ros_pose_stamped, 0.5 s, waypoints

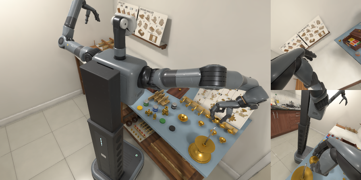R 178 -578 323, -36 3 -93, 6 100 0, 23, tips 16 26 123, 25 66 125, 6 65 124, -13 42 57. L 399 548 586, 1 0 -100, -98 20 -1, 96, tips 17 13 122, 29 -106 123, 6 -107 125, -18 -107 121. Base. Camera -556 -464 966, 67 39 -63, 54 -84 5
right_pose: {position: {x: 0.1779, y: -0.5777, z: 0.3226}, orientation: {x: -0.030, y: -0.982, z: -0.008, w: 0.186}}
right_gripper: {position: 0.0233}
right_thumb: {thumb_x: 0.0163, thumb_y: 0.0259, thumb_z: 0.1233}
right_index: {index_x: 0.0252, index_y: 0.0660, index_z: 0.1250}
right_middle: {middle_x: 0.0056, middle_y: 0.0654, middle_z: 0.1244}
right_ring: {ring_x: -0.0135, ring_y: 0.0422, ring_z: 0.0569}
left_pose: {position: {x: 0.3989, y: 0.5475, z: 0.5864}, orientation: {x: -0.633, y: 0.774, z: -0.003, w: 0.002}}
left_gripper: {position: 0.0960}
left_thumb: {thumb_x: 0.0169, thumb_y: 0.0127, thumb_z: 0.1219}
left_index: {index_x: 0.0291, index_y: -0.1060, index_z: 0.1235}
left_middle: {middle_x: 0.0056, middle_y: -0.1069, middle_z: 0.1246}
left_ring: {ring_x: -0.0180, ring_y: -0.1070, ring_z: 0.1210}
base: {forward: 0.0000, left: 0.0000, turn_left: 0.000}

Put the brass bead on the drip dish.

right_pose: {position: {x: 0.1740, y: -0.5842, z: 0.3197}, orientation: {x: -0.029, y: -0.982, z: -0.004, w: 0.188}}
right_gripper: {position: 0.0084}
right_thumb: {thumb_x: 0.0201, thumb_y: 0.0509, thumb_z: 0.1153}
right_index: {index_x: 0.0243, index_y: 0.0517, index_z: 0.1207}
right_middle: {middle_x: 0.0056, middle_y: 0.0538, middle_z: 0.1200}
right_ring: {ring_x: -0.0133, ring_y: 0.0414, ring_z: 0.0575}
left_pose: {position: {x: 0.3991, y: 0.5482, z: 0.5861}, orientation: {x: -0.633, y: 0.774, z: -0.003, w: 0.002}}
